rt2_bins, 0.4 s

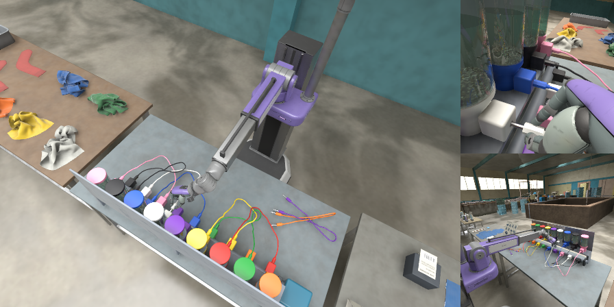R 898 -80 157, 51 1 -86, 3 -100 1, 0, tips 15 38 122, 16 63 122, 7 32 69, -8 28 64, -17 31 56. Base. Camera 1188 343 1309, -50 -26 -83, -54 84 6

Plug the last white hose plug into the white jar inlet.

0 135 130 128 128 126 108 253 130 135 123 130 118 123 128 128 129 127 129 128 128 128 128 128 128 128
